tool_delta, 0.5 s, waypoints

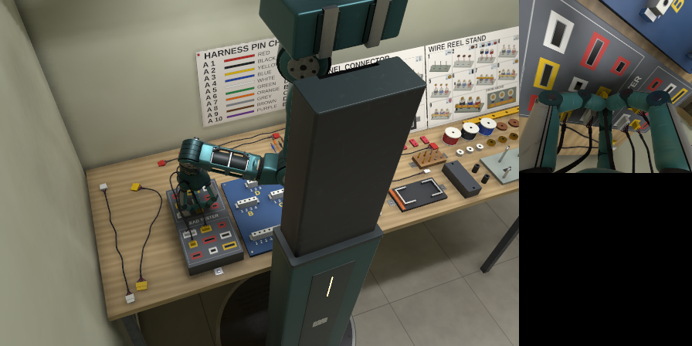R -163 1085 825, 8 97 -24, 33 -25 -91, 2, tips 0 -9 133, 8 5 134, -8 5 135. Base. Camera 1924, 1 75 67, 100 -2 0

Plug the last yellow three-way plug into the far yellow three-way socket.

R501502504500500500498t500505498i492495494m508495493 B500500500
